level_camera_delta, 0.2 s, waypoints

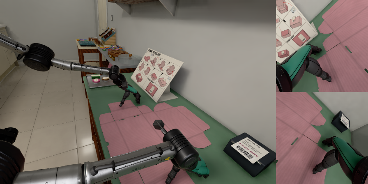R 192 439 243, -6 100 -3, 89 6 44, 96, tips 15 -12 123, 21 106 124, 4 106 125, -13 107 122, -28 104 102. L -8 439 639, -5 100 -3, -89 -6 -46, 96, tips 15 12 123, 21 -106 124, 4 -106 125, -13 -107 122, -28 -104 102. Base. Camera 457, 5 49 87, 100 -9 0

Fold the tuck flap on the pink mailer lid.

R495503501500500501500t500500500i500500500m500501500r500500500 L497503498500500501500t500500500m500500500 B500500500
